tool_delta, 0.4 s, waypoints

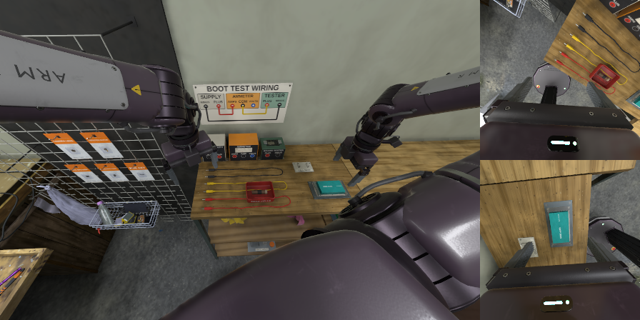R 389 474 370, 0 100 0, 4 0 -100, 110. L -131 379 289, 0 100 0, 86 0 51, 110. Base. Camera 616, 0 75 66, 100 0 0

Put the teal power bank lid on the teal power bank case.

done
